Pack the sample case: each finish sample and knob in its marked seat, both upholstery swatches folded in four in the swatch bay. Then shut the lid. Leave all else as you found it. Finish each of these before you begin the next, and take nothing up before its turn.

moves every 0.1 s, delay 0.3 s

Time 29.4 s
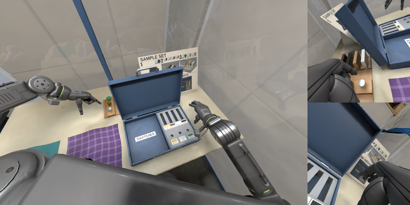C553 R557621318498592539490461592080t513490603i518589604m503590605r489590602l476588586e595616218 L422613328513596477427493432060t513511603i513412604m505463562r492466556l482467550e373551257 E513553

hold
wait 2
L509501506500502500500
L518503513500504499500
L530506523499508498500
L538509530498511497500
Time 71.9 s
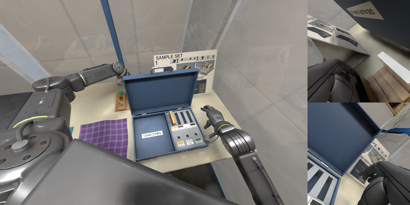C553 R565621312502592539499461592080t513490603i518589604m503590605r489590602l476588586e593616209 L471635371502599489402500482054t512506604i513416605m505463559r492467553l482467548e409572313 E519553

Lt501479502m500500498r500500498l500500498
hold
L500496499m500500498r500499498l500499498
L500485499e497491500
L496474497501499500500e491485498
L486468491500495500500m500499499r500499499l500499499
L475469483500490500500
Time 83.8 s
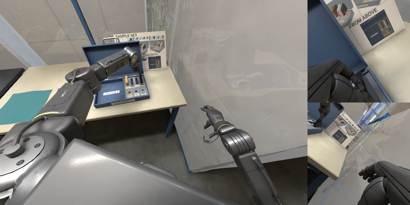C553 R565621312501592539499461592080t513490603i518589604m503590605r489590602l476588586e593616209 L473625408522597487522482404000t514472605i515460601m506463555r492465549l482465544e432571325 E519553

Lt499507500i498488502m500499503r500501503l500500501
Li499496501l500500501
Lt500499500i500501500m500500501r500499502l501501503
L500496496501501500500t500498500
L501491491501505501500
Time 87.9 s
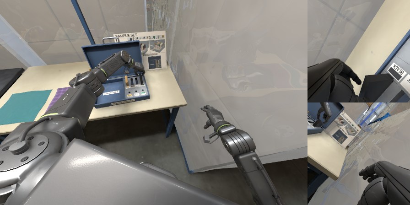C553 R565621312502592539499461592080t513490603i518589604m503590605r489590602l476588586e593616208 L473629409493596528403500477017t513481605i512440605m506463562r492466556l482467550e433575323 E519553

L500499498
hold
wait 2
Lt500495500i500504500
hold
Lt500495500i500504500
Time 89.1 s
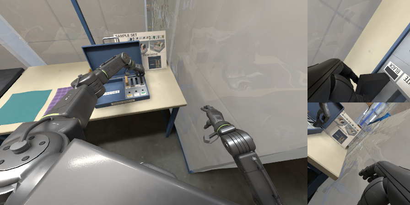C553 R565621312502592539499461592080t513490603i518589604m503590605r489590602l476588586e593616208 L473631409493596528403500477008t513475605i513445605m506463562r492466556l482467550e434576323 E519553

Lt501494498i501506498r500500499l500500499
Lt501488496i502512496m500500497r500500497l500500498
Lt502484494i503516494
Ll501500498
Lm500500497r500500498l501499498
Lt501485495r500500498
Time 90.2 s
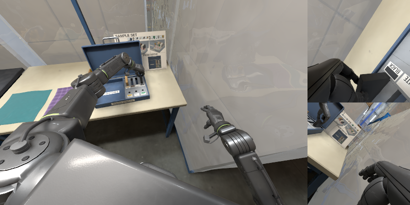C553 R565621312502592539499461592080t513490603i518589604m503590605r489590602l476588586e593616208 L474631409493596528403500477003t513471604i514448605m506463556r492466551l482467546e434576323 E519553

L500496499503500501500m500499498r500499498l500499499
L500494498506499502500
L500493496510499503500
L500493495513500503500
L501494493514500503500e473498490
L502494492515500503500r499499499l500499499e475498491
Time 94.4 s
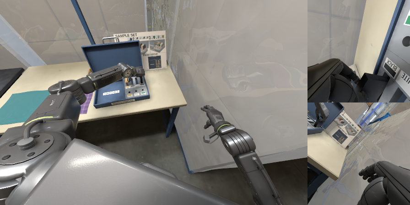C553 R565621312502592539499461592080t513490603i518589604m503590605r489590602l476588586e593616208 L474628406486577563403503475003t514471604i514448605m506462553r491464547l482465543e416578315 E519553

hold
hold
hold
L500499499498500500500
L500499500494501499500
L500500501489501497500
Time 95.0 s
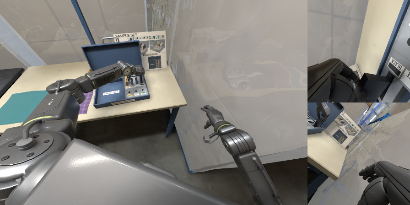C553 R565621312502592539499461592080t513490603i518589604m503590605r489590602l476588586e593616208 L474626406486577563403503475003t514471604i514448605m506462553r491464547l482465543e415577315 E519553

L500499502484501496500
L500499502482502496500
L500498502483502496500
L500500501487502496500
L500502499491501497500
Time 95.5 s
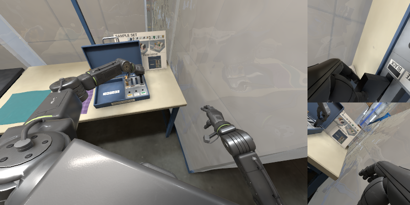C553 R565621312502592539499461592080t513490603i518589604m503590605r489590602l476588586e593616208 L474627407489585551403502475003t514471604i514448605m506462553r491464547l482465543e418576317 E519553

L500503499
L500504499
L500505499
L500506499
L500506498
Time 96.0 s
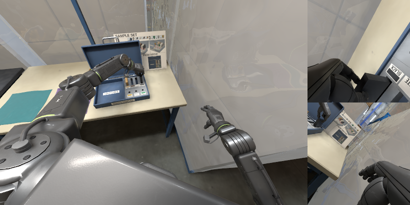C553 R565621312502592539499461592080t513490603i518589604m503590605r489590602l476588586e593616208 L474628407494593537403503477003t514471604i514448605m506462553r491464547l482465543e425576320 E519553

L500506498
L500506498
L500507499
L500507499
L500506499
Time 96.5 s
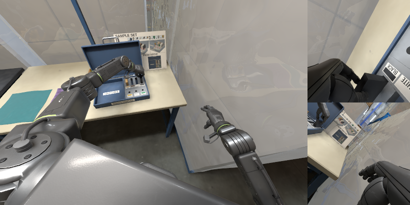C553 R565621312502592539499461592080t513490603i518589604m503590605r489590602l476588586e593616208 L474631407494593537403503477003t514471604i514448605m506462553r491464547l482465543e426577320 E519553

L500506499t500486496
L500504498
hold
hold
L500500499
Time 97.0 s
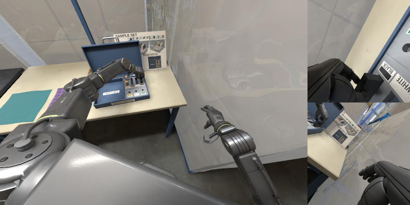C553 R565621312502592539499461592080t513490603i518589604m503590605r489590602l476588586e593616208 L474634407494593537403503477004t514471604i514448605m506462553r491464547l482465543e427579320 E519553

hold
hold
Lt500489496i501512496
Lt500496499i500504499
Lt500501500i500499500
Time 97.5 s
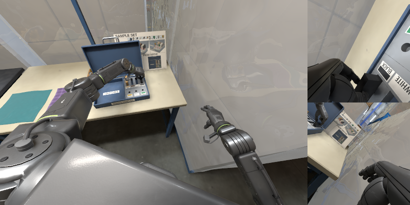C553 R565621312502592539499461592080t513490603i518589604m503590605r489590602l476588586e593616208 L474635407494593537403503477004t514471604i514448605m506462553r491464547l482465543e427579320 E519553

Lt500501500i501499500
Lt500502500i500498500
Lt500502500i500498500
Lt500507500i500494500m500500502r500501501l500501501
Lt500510500i500491500m500501505r500500503
Lt499508500i499493500r500501504l500502504
Lt499505500i499497500m499500505l500501503
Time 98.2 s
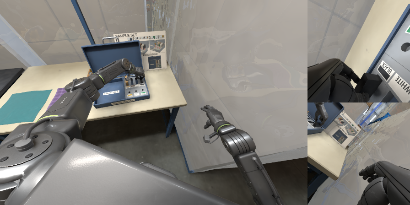C553 R565621312502592539499461592080t513490603i518589604m503590605r489590602l476588586e593616208 L474635407494593537403503477008t514474605i514445605m506462553r491464547l482465543e427579320 E519553

Lm499500505r500502504l501501505
Lr500501504
L500497498m500500502r500501503l501500503
L499487497m500500501r500500502
L498476493499500500500m500500501l500500501
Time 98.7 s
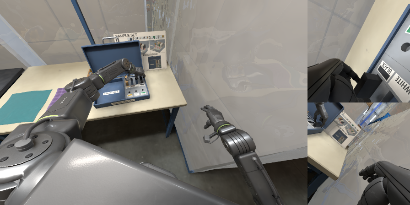C553 R565621312502592539499461592080t513490603i518589604m503590605r489590602l476588586e593616208 L474635407494593537403503477021t513484605i513437605m505463559r491465552l482467547e427579320 E519553

L493470480497501500500e471484493
L489470464495501499500e458482487
L484475450492502499500
L482480442490503498500
L481484438488503498500
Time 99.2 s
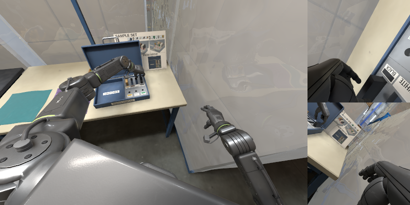C553 R565621312501592539499461592080t513490603i518589604m503590605r489590602l476588586e593616208 L473629405494593536403502477021t513484605i513437605m505463562r491466555l482467550e422577319 E519553

L481486437487503498500
L481487437487503498500
L481488437486504498500
L481488437486504498500
L480489437486504498500
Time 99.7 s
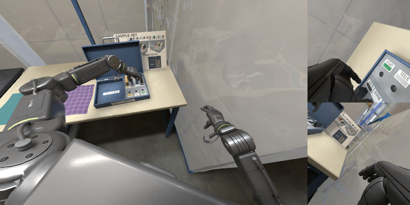C553 R565621312502592539499461592080t513490603i518589604m503590605r489590602l476588586e593616208 L466620382497597524402502480021t513484605i513437605m505463562r491466555l482467550e402570308 E519553

L480489437486503498500
L481490438487503498500
L481491438488503498500
L482492440490503499500
L485493448492502499500
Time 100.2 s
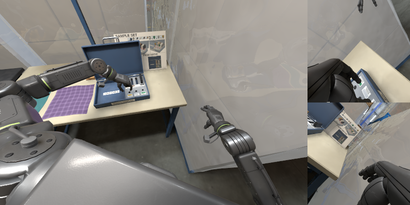C553 R565621312502592539499461592080t513490603i518589604m503590605r489590602l476588586e593616209 L457616355500600506401501484021t513484605i513437605m505463562r491466555l482467550e387562294 E519553

L488494459494502499500
L493496475
hold
hold
L500499498499500500500
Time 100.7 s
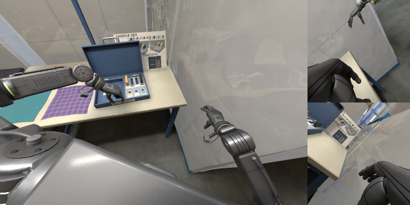C553 R565621312502592539499461592080t513490603i518589604m503590605r489590602l476588586e593616209 L450613331502600493401501488021t513484605i513437605m505463562r491466555l482467550e379551280 E519553

hold
hold
B501502500
B504507501
L500500500 B507515502
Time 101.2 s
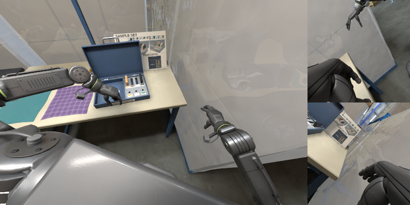C553 R565621312502592539499461592080t513490603i518589604m503590605r489590602l476588586e593616209 L449612328502600491401501488021t513484605i513437605m505463562r491466555l482467550e379549278 E519553

B511523503
B515531503
B519537504
B522543505
B525549506
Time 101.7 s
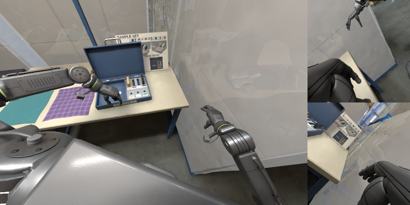C553 R564621312501592539499461592080t513490603i518589604m503590605r489590602l476588586e592616210 L449612329502600491401501488021t513484605i513437605m505463562r491466555l482467550e377550279 E519553

B527554507
B528557507
B529560508
B531562508
B531562508
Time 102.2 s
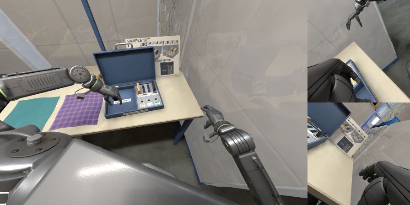C553 R565621312501592539499461592080t513490603i518589604m503590605r489590602l476588586e593616209 L449612329502600491401501488021t513484605i513437605m505463562r491466555l482467550e378550279 E519553

B531561507
B530560507
B529558507
B527555507
B525550506
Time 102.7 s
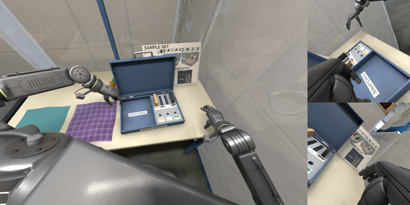C553 R565621312502592539499461592080t513490603i518589604m503590605r489590602l476588586e593616209 L449612328502600490401501488021t513484605i513437605m505463562r491466555l482467550e379550278 E519553

B522545506
B519539505
B516532504
B513525503
B509518502
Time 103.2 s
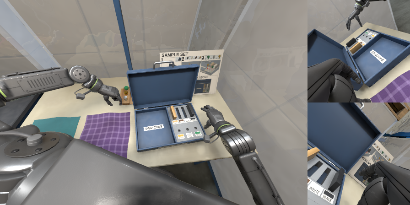C553 R565621312502592539499461592080t513490603i518589604m503590605r489590602l476588586e594616208 L449612328502600490401501488021t513484605i513437605m505463562r491466555l482467550e379549277 E519553

B505510501
hold
hold
hold
hold
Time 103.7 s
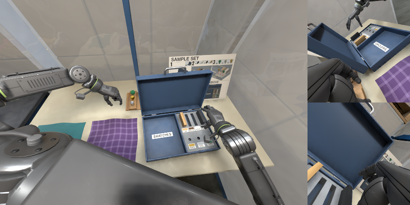C553 R565621311502592539499461592080t513490603i518589604m503590605r489590602l476588586e594616208 L449612328502600490401501488021t513484605i513437605m505463562r491466555l482467550e379549277 E519553

hold
hold
hold
hold
L506502509498500500500t500502500i500498500
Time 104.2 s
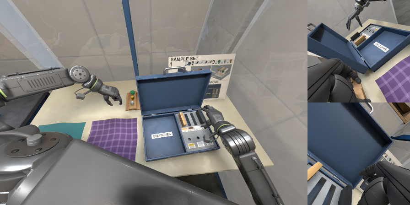C553 R565621312502592539499461592080t513490603i518589604m503590605r489590602l476588586e593616209 L449612328502600490401501488021t513484605i513437605m505463562r491466555l482467550e378550278 E519553

L512506522496500500500t500508500i500492500
L520512538492500499500t500513500i500487500
L526516548489501499500t500517500i500484500
L536517549486501499500t500518499i500484499
L546516544483501499500t500515498i500487498
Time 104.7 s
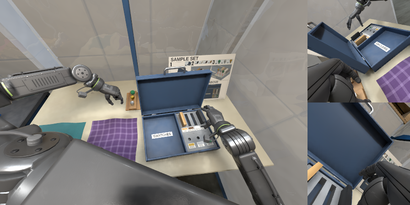C553 R565621312502592539499461592080t513490603i518589604m503590605r489590602l476588586e593616209 L451613332502599488401501488025t513486605i513435605m505463562r491466555l482467550e380553282 E519553

L557513531482501499500t500508498
L564511520482501498500i500496499e560524548
L566511509483501499500e557513540
L564512503485500499500e554509533
L552515499489500499500e545507524
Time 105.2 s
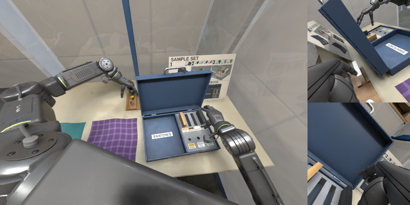C553 R565621312502592539499461592080t513490603i518589604m503590605r489590602l476588586e593616208 L466620349504594466401500490059t513509603i513413604m505463562r491466555l482467550e398571305 E519553

L538516497493500499500e533507515
L521512496
L509506497499500500500
hold
hold
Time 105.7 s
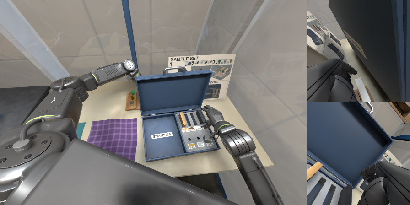C553 R565621312502592539499461592080t513490603i518589604m503590605r489590602l476588586e593616208 L491626351505585447400500491060t513510603i513411604m505463562r491466555l482467550e419576318 E519553

hold
hold
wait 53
Lt500505499i507488495
Lt499512495
Li506489495
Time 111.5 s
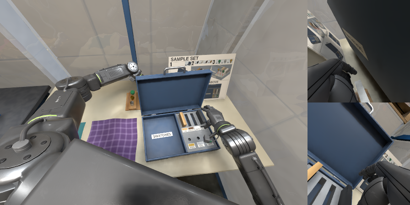C553 R565621312502592539499461592080t513490603i518589604m503590605r489590602l476588586e593616208 L493627351505584446400500491060t513510603i513411604m505463562r491466555l482467550e421577319 E519553

Li502493495
hold
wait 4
L501505499t501488505i493513506
L501511499
L501514499
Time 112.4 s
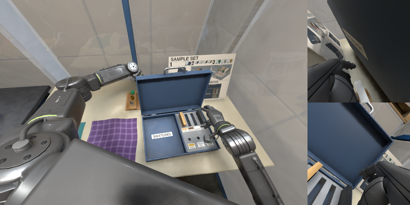C553 R565621312502592539499461592080t513490603i518589604m503590605r489590602l476588586e593616208 L493627351505584446400500491079t512522598i519398598m505463562r491466555l482467550e421577319 E519553

L500514499
L500512499
L500510499
L500507499
hold
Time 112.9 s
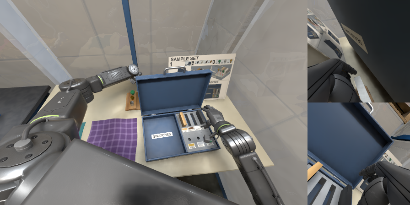C553 R565621312502592539499461592080t513490603i518589604m503590605r489590602l476588586e593616208 L493632351505584446400500491061t513510603i513410604m505463562r491466555l482467550e423579319 E519553

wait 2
Lt499496502i500503501
Lt499491503i500508503m500500499r500500499l500500499
Lt500490503m500500497r500500498l500500498
Li500508502
Lm500500497r500500498l501500498
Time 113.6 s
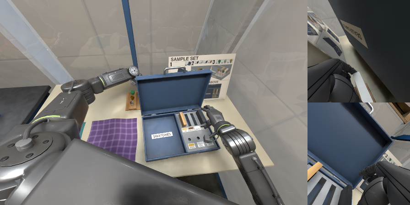C553 R565621312502592539499461592080t513490603i518589604m503590605r489590602l476588586e593616209 L493634351505584446400500491060t513510603i513411604m505463562r491466555l482467550e424580318 E519553

Lm500500498r500500498l501499498
Lt500490502i500508502m500500497r500500498
Lt500488502i500509502r500500498l500500498
Lt500487503i500510503m500500497r500500498l500500498
L499498498t500486503i499511503
L499494498t500485503i499512502r500499498l500499499
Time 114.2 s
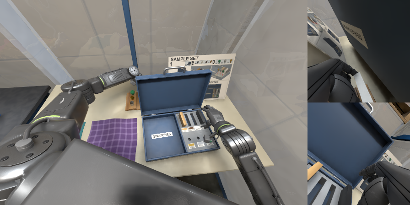C553 R565621312501592539499461592080t513490603i518589604m503590605r489590602l476588586e593616209 L494634351505584446400500491057t513508604i513414605m505463557r492466552l482466547e423580318 E519553

L500492498t500483503i499513502l500499499
L500494499t500482503i500514503
Lt500481503r500499499
Lt500480503i500513502m500499499l500500499
Lt500477502i500517502r500499499
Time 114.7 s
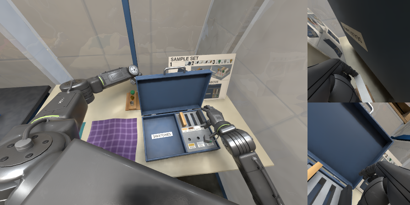C553 R565621312502592539499461592080t513490603i518589604m503590605r489590602l476588586e593616209 L494632351505584446400500491053t513507604i513418606m505463555r492465549l482465544e423579318 E519553

hold
hold
L500501499t501481502i501520503m500500499r500499499
L500504499
L500506499
